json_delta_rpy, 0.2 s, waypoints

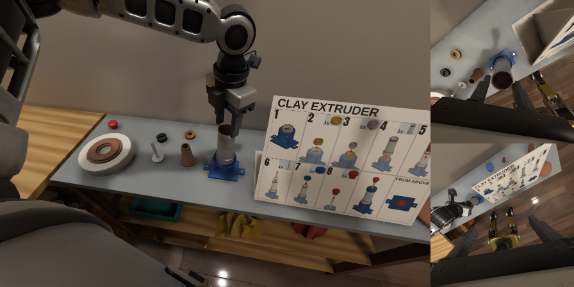R 395 -83 538, 0 0 -100, 0 -100 0, 110. L 418 139 204, 0 0 -100, -51 -86 0, 49. Base. Head 24 49. Camera 111 32 503, 60 27 -75, 41 -91 0

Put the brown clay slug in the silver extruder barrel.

{"left": {"position": {"x": -0.1, "y": 0.0, "z": 0.0}}, "base": {"forward": -0.2, "left": 0.0, "turn_left": 0.0}}
